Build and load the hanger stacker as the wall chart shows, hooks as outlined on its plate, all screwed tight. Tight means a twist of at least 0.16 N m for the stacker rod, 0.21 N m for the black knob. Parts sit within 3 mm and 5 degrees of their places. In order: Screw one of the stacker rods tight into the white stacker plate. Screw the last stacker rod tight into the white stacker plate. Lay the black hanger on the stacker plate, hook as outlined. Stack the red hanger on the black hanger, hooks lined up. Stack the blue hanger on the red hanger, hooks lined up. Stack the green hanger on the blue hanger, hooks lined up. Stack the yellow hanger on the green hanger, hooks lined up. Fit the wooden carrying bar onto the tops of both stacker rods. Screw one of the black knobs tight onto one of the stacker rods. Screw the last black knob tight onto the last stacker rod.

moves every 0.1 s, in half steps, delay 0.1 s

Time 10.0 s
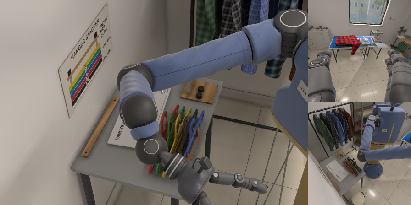C545 R547734392581532451450496414152t500408677i515590678m485590678e478757533

B488548550
B490542543
B492536537
B493529530
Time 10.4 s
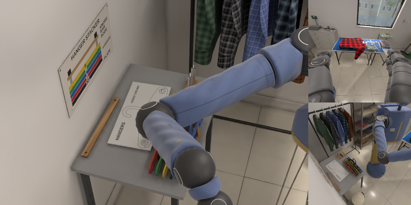C545 R584734361588532464463496407152t500408677i515590678m485590678e494757491

B495522522
B497514514
B499507507
hold
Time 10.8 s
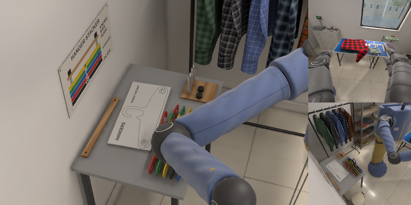C545 R603734349590532471470496405152t500408677i515590678m485590678e504757472

hold
hold
hold
hold
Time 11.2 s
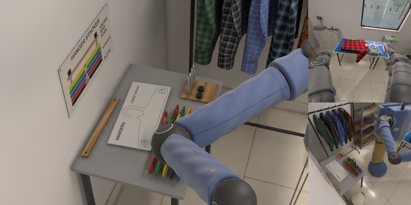C545 R603734349590532471470496405152t500408677i515590678m485590678e505757471

hold
hold
hold
hold
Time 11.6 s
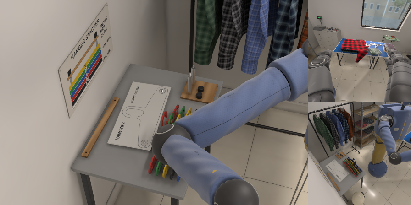C545 R604734349590532471470496405152t500408677i515590678m485590678e505757470

hold
R504500499
R504504501498500500500
R502506502
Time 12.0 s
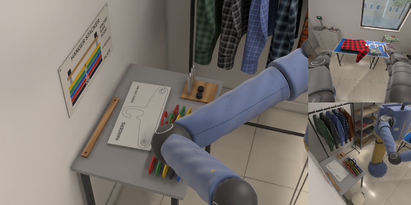C545 R603734349590532471470496405152t500408677i515590678m485590678e505757471

R497508504498500500500
R495510503496500499500
R493514505494498497500e491510517
R493516505494498497500
